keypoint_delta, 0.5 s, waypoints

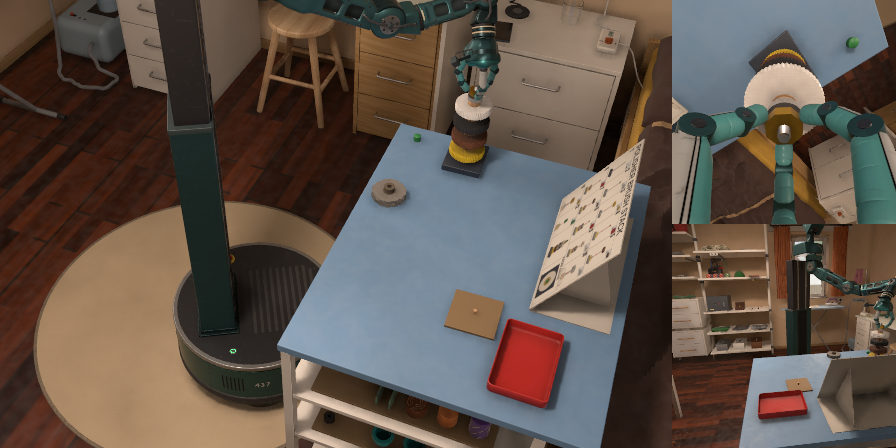R 389 1295 1817, 0 100 0, -5 0 100, 35, tips 0 -26 151, 22 13 152, -22 13 152. Base. Camera 1545, 1 70 71, 100 -1 0

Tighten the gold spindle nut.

R501501500553500523442499477t500495501i505503500m495503500 B500500500
